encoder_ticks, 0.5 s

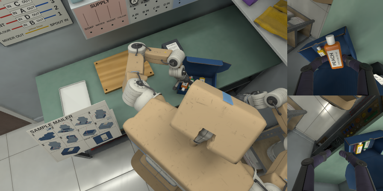R joints 75 14 -75 84 -77 -21 43, 449 -55 155, 20 29 -94, -36 91 20, 20, tips 0 -19 146, 0 18 146. L joints 57 45 -67 122 -83 -39 75, 381 228 122, 38 -15 -91, -12 97 -21, 33, tips 0 25 146, 0 -24 146. Torso joints 539. Base. Camera -145 42 1173, 25 28 -93, 67 -74 -4
2896,2211,1191,3008,1167,1811,2534,20,0,-19,146,0,18,146,2698,2556,1281,3440,1107,1601,2903,33,0,25,146,0,-24,146,539,0,0,2048

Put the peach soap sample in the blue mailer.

2896,2211,1191,3012,1165,1809,2537,20,0,-19,146,0,18,146,2905,2344,1019,3233,1081,1600,3209,18,0,10,141,0,-2,138,539,0,0,2048
